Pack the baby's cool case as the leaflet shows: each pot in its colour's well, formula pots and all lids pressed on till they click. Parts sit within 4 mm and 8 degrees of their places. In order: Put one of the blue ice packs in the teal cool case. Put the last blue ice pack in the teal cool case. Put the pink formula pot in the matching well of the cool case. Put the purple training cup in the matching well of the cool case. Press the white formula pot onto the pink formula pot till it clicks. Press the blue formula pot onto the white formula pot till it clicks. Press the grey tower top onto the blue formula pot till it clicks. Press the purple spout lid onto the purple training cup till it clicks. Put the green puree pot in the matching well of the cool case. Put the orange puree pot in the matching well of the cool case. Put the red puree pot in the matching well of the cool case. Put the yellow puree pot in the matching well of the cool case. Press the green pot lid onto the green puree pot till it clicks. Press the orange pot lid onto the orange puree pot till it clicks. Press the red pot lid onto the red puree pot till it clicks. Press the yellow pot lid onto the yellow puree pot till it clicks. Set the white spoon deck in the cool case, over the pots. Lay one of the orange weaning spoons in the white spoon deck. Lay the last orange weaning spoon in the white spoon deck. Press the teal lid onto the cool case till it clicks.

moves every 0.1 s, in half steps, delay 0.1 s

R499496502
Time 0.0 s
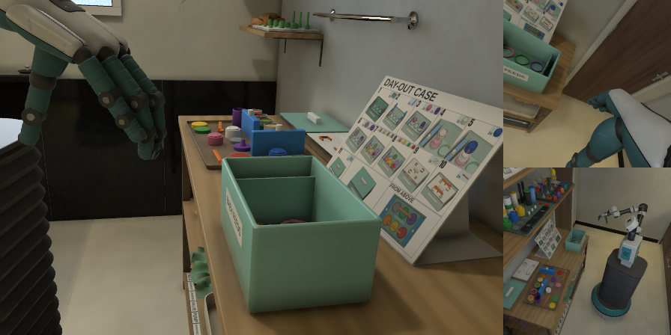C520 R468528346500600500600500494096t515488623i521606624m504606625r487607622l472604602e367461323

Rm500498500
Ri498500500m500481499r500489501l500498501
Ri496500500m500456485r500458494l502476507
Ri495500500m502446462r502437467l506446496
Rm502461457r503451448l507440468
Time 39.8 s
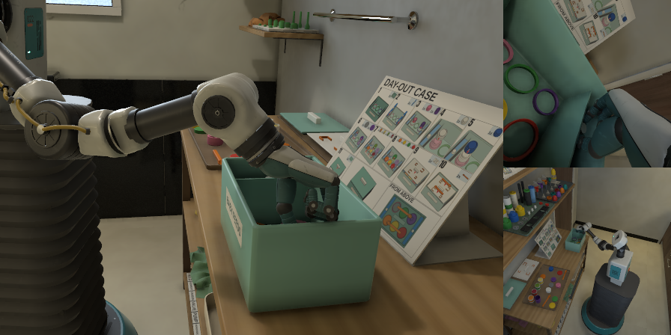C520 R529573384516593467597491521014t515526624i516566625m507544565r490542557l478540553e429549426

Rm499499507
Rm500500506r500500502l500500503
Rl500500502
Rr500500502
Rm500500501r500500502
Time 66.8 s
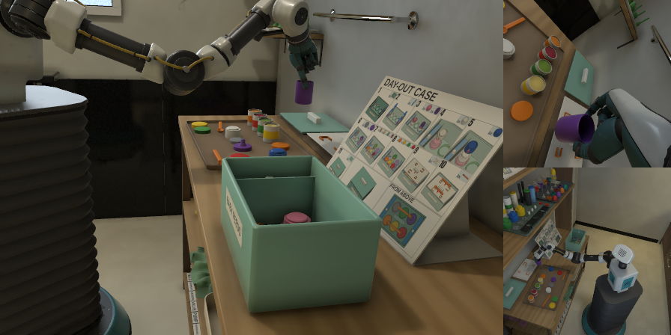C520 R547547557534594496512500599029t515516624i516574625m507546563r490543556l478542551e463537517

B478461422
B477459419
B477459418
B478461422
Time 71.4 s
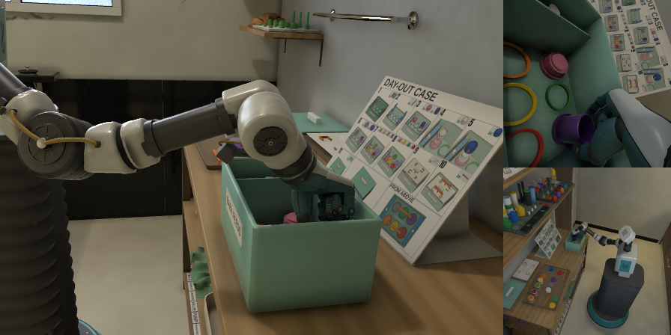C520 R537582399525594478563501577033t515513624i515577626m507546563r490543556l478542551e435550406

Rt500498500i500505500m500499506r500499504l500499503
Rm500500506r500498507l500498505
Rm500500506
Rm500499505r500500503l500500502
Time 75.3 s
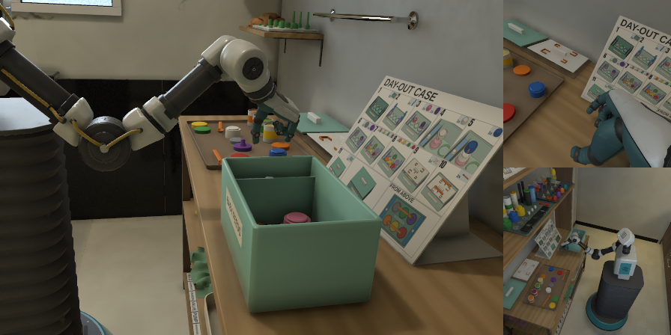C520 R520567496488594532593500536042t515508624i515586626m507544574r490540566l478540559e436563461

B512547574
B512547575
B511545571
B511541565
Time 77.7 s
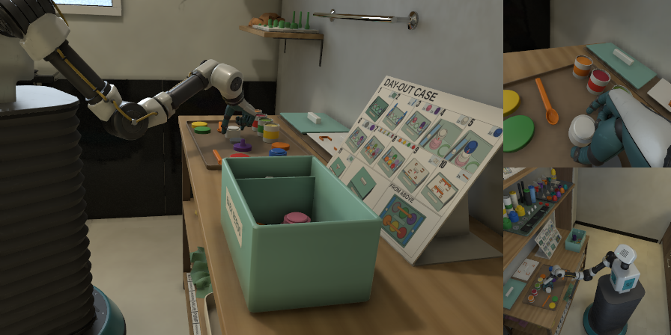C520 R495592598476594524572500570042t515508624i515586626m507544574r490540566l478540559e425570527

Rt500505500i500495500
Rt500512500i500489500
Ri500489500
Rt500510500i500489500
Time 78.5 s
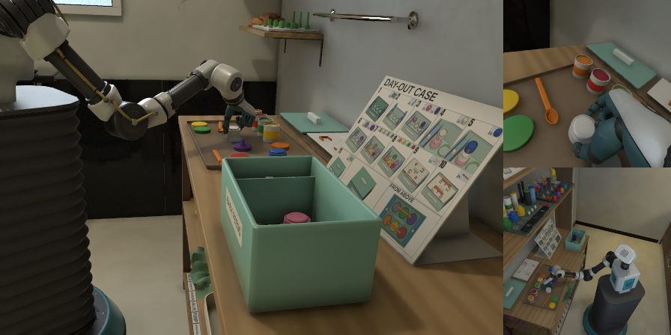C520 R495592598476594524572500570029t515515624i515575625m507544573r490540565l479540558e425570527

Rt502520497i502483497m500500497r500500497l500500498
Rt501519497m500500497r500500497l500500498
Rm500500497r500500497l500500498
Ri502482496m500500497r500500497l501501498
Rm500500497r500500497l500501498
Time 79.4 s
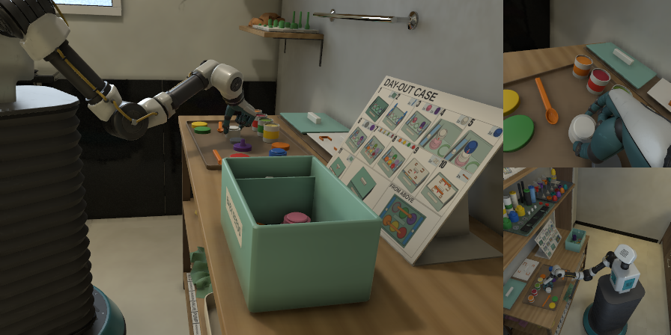C520 R495591598476594524572500570028t515516624i515575625m507544565r490540558l479541552e425570527

R521454465500512500500m500501499r499501499l500501499
R538454442500518500500
R550458426500524500500
R558460418500526500500r500502499
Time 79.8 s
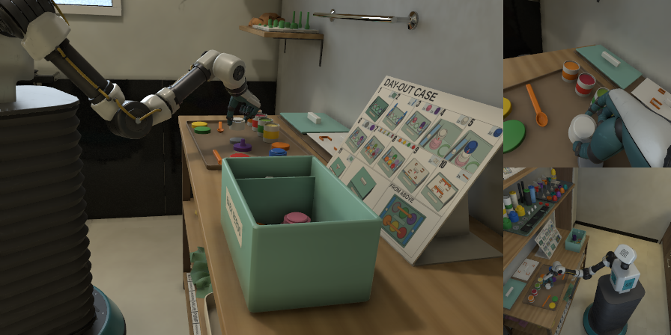C520 R500583591478594526577500564028t515516624i515575625m507545563r490542557l478541551e430568523

R558458418500526500500
R558456416499528498500
R554458419500526500500
R556458416500526500500
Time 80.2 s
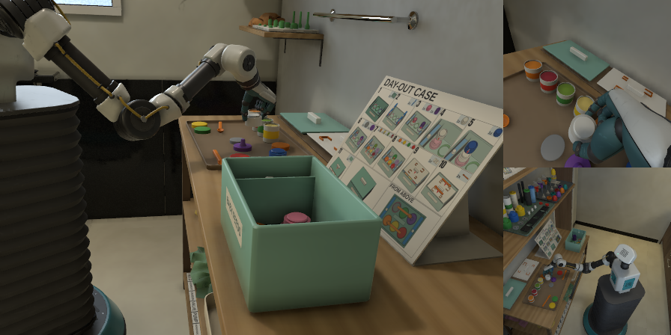C520 R512575574484594530588500548028t515516624i515575625m507545563r490543556l478542551e438565510

R558458416500528500500
R558458418499528498500
R556456418499526498500
R556458418500526500500
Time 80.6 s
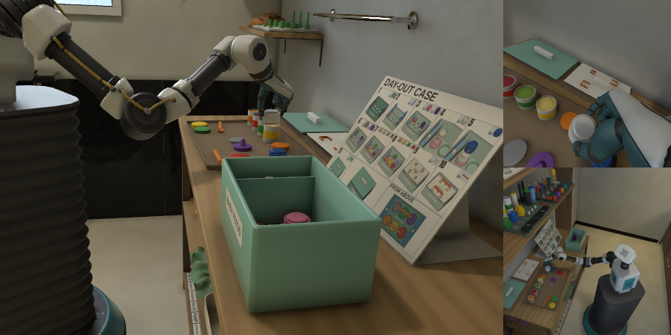C520 R525567557490594533595500530028t515516624i515575625m507545563r490543556l478542551e444559497

R556458416498528501500
R554460419498528499500
R552460424499526498500
R543468436500520500500
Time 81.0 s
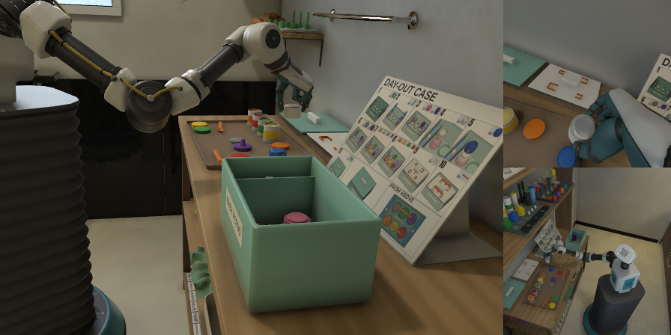C520 R537559539496594533599500511028t515516624i515575625m507545563r490543556l478542551e450551489

R531472454500514500500
R514484475499508498500
R504490491499504498500
hold
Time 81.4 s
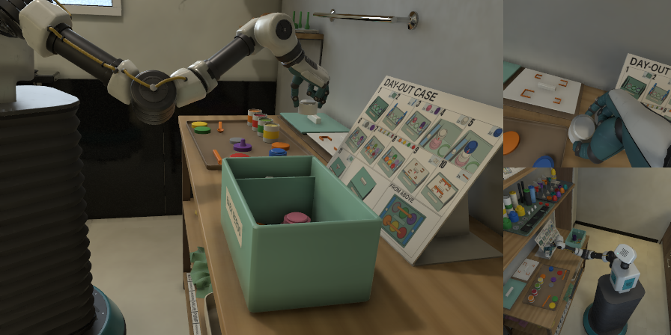C520 R545554529500594534600500500028t515516624i515575625m507545563r490543556l478542551e453546486

R496496501
hold
hold
R496496501
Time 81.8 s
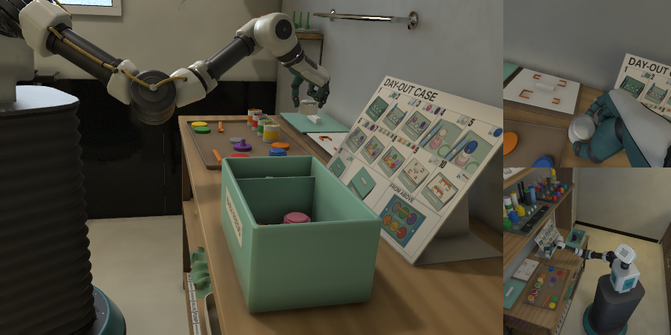C520 R545554529500594534600500499028t515516624i515575625m507545563r490543556l478542551e452546486

hold
hold
R496496501
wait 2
B500500497
B502500487
B505499472
B507499457
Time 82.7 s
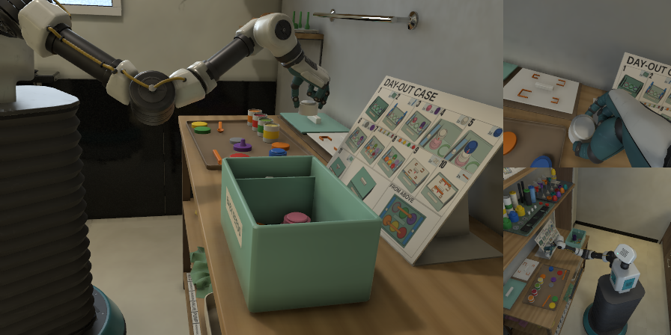C520 R545554527501594534600500498028t515516624i515575625m507545563r490543556l478542551e452546485

B509499446
B510498436
B511498428
B512498425
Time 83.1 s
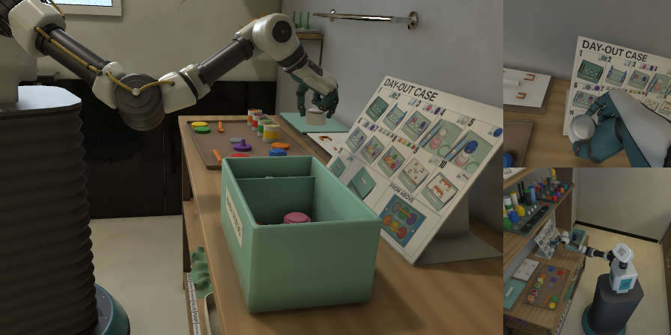C520 R546554498506594533598500483028t515516624i515575625m507545563r490543556l478542551e448546471

B512498425
B511497429
B510498435
B509499445
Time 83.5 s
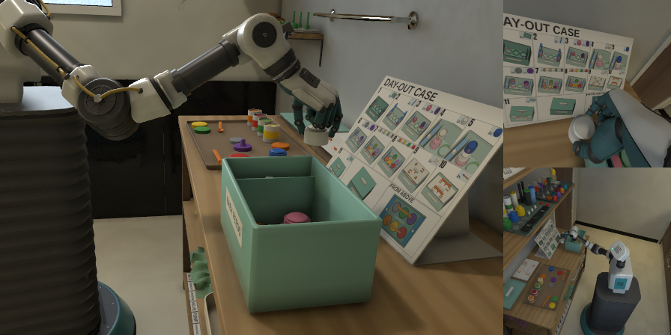C520 R539554458513594531592500462028t515516624i515575625m507545563r490543556l478542551e437546452

B507499455
B505499469
B502499484
hold
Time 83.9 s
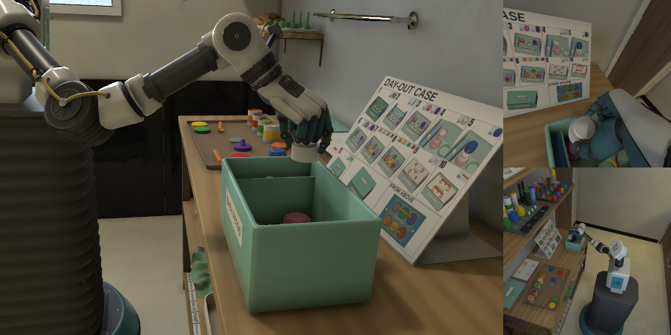C520 R531554434517594529586500450028t515516624i515575625m507545563r490543556l478542551e429546442

hold
hold
hold
hold
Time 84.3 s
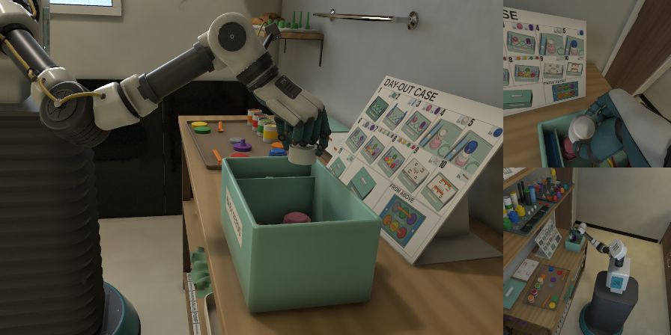C520 R530554432517594529586500449028t515516624i515575625m507545563r490543556l478542551e428546441

hold
R499526502
R499558504t503528493i503474493
R497584505t504535490i504467490
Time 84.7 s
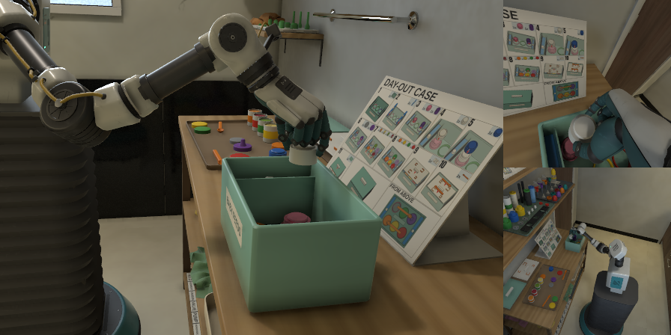C520 R530556432517594529586500449028t515516624i515575625m507545563r490543556l478542551e428547441

R496588501i504467489
R496582501t503535489i504466488
R498566501
R499544502
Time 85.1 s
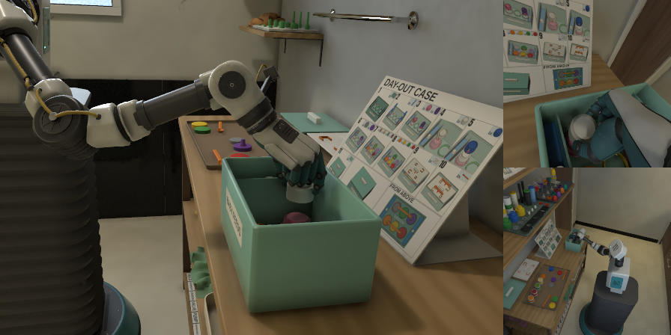C520 R530575433517594529586500449027t517517624i514575625m507545563r490543556l478542551e423553443

R496530501
R496522501
R496520501
R499520502t501534490i506465489
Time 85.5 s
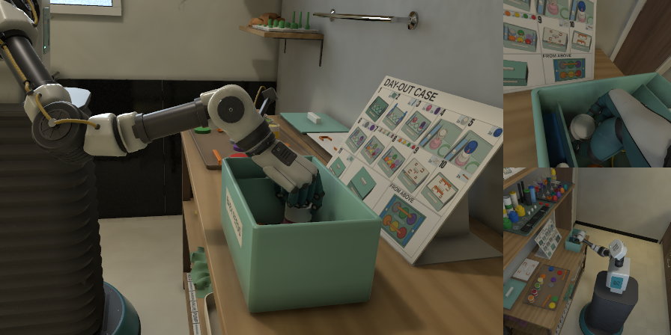C520 R530583433517594529586500449027t517517624i514575625m507545563r490543556l478542551e422556444

R497526503
R497528503
hold
hold
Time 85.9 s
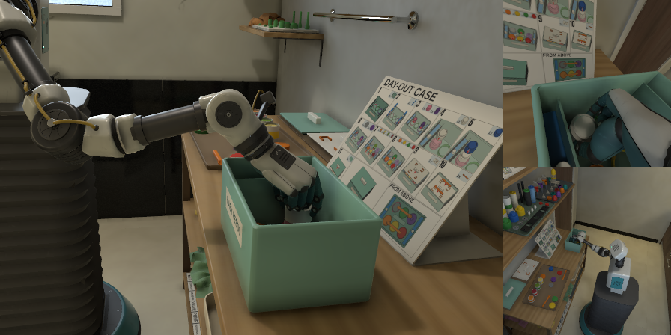C520 R530584433519594529586498449027t517517624i514574625m507545563r490543556l478542551e422556445

R499510502
R499498502t500527494i504473493
R499498502t500509499i501490499
Rt500499500i500501500
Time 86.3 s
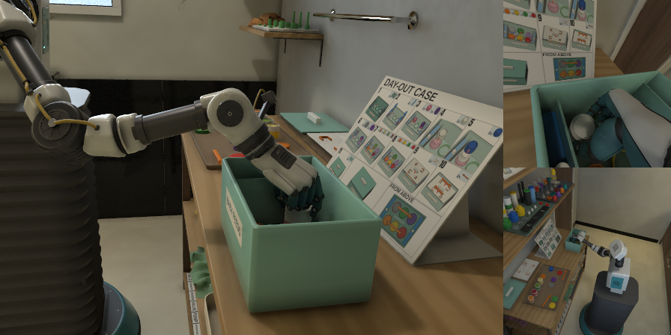C520 R530584433518594529586500449028t517517624i514575625m507545563r490543556l478542551e422556445

R497498503t500497500i500503500
Rt500496500i500505500
Rt499494500i501508500m500499505r500498503l500500503
Rt498496500i501506500m500498507r500496505l500499503
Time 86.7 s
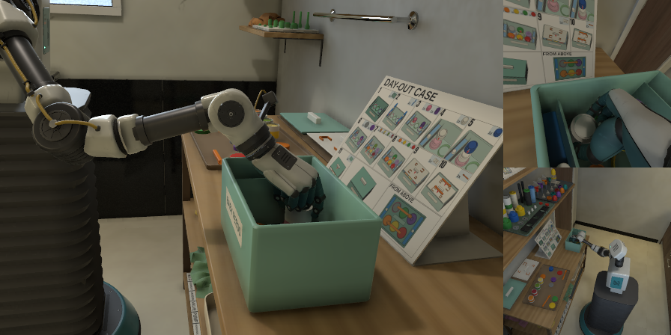C520 R530584433517594529586500449034t517512624i514579625m507545563r490543556l478542551e422556445

Rt498499500i501502500m500499507r500499505l501498506
Rm500500506r500500503l500499503
Rr500500502l500500503
Rt500501500r500500502l500500502
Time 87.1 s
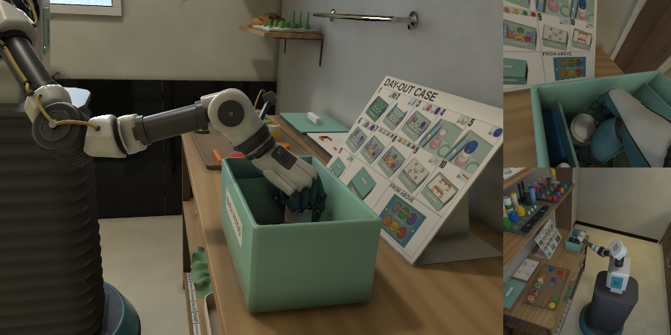C520 R530584433517594529586500449038t515510624i515583625m507543572r490541562l478540556e422556445

Rm499500501r500500502
Rr500500502
Rm500500501r500500502l500500501
Rr500500502
hold
R498494499l501499501
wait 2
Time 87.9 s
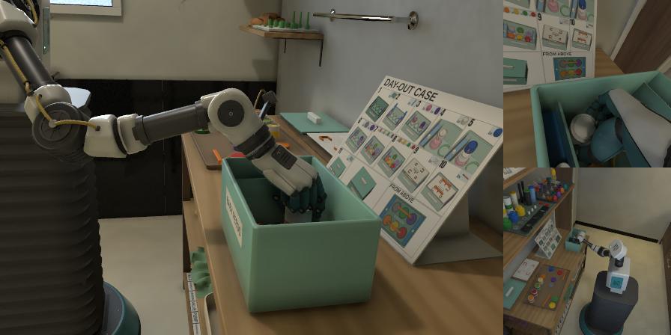C520 R530584433517594529586500449037t515511624i515583625m506543574r490541566l478539559e422556445

R497496503
hold
R497478503
R496446501
R498410501
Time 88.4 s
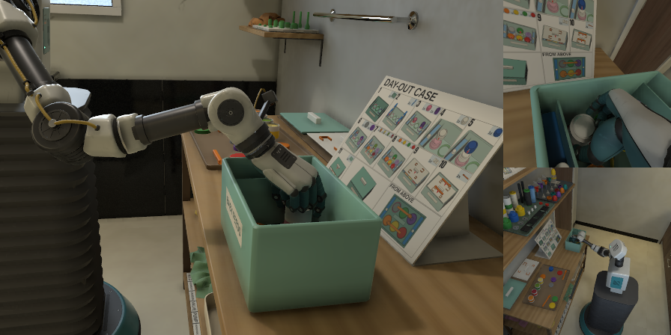C520 R530583433517594529586500449037t515511624i515583625m506543574r490541566l479539560e422556444

R499390502
R497388519500496500500
R497404549500490500500
R497432578500484500500t500499500i500501500
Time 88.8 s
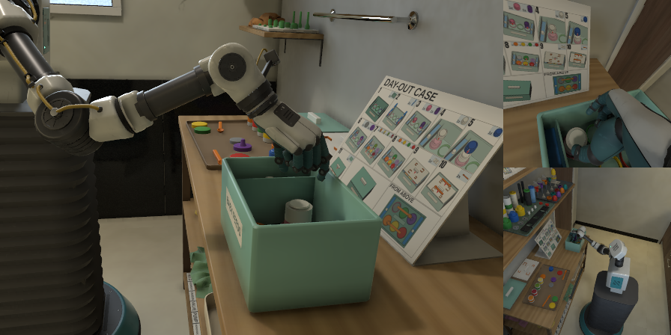C520 R530563434517594529586500450037t515511624i515583625m506543574r490541566l479539560e426550442

R495466603501478502500
R495490616501476502500
R496500619500474500500
R496506619500474500500
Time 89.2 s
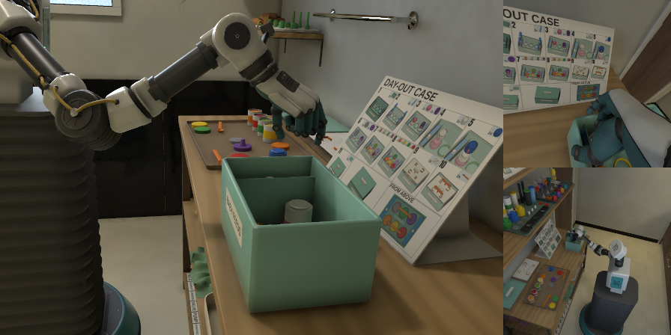C520 R530555453513594531593500462038t515510624i515584625m506543574r490541566l479539560e431551451

R497510617500476500500
R496512615500476500500t500499500i500501500
R496516615500476500500
R496520613500476500500t500499500i500501500
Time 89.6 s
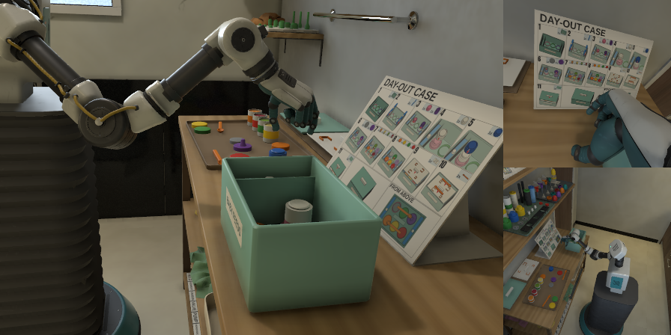C520 R529557477507594533598500479038t515510624i515584625m506543574r490541566l479539560e435557467

R495524616502476499500
R495526616502476499500t500499500i500501500
R496530613500478500500
R498534613500478500500
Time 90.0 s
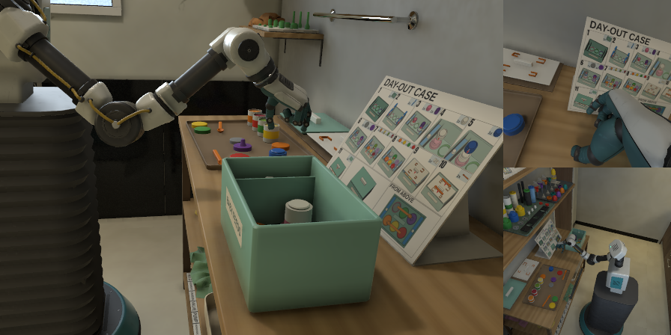C520 R529563501501594534600500496040t515509624i515585625m506543574r490541566l479539560e436560484

R497538611500478500500
R495540609500478500500t499499500i500501500
R494542607499478498500
R496538592501480498500t500499500
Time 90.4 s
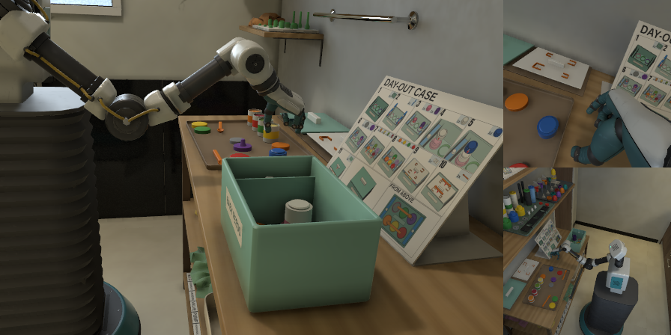C520 R528571524495594534599501512041t515508624i515585625m506543574r490541566l479539560e435560501

R497530573502486499500
R497520549500490500500
R496508522
hold
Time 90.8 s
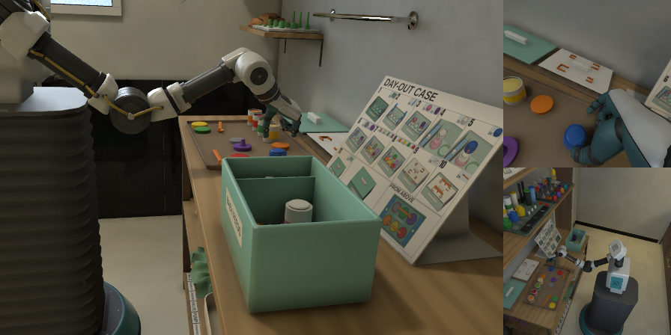C520 R528578539492594533597500523042t515508624i515586625m506543574r490541566l479539560e434559510

hold
hold
hold
R499518502
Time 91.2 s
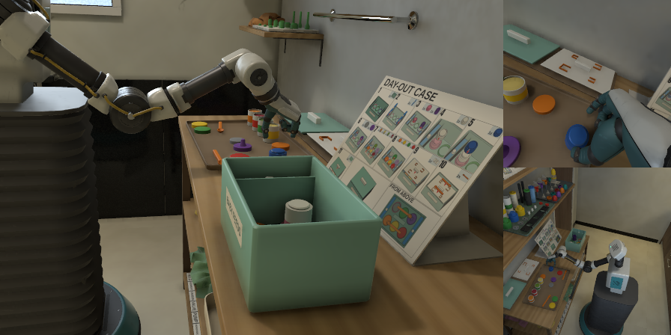C520 R528579540492594533597500524042t515508624i515586625m506543574r490541566l479539560e433559510

R497540503
R496552501
R498544501
R498534501
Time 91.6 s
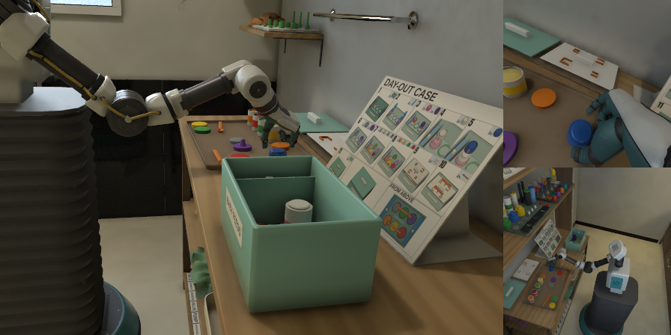C520 R528587541492594533597500524042t515508624i515586625m506543574r490541566l479539560e432561510

R496524501
R498512501
hold
hold
